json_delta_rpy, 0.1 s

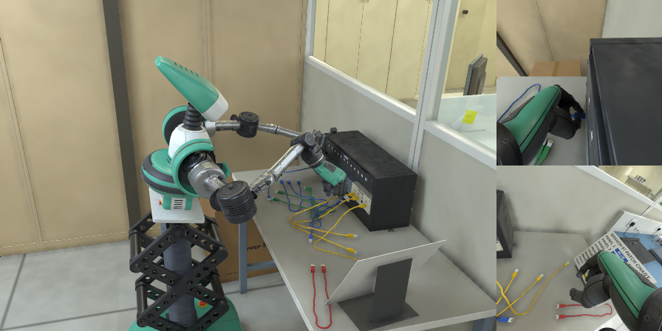R 482 -346 1050, 13 15 -98, 77 -64 0, 14, tips 15 26 124, 15 67 125, 7 44 74, -10 40 66, -21 39 59. L 720 285 863, 54 9 -84, 32 -94 10, 0, tips 4 -42 120, 16 -61 125, 7 -45 63, -10 -43 56, -22 -42 51. Base. Camera -138 -1617 1776, 22 88 -41, 97 -24 0

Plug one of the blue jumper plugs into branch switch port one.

{}
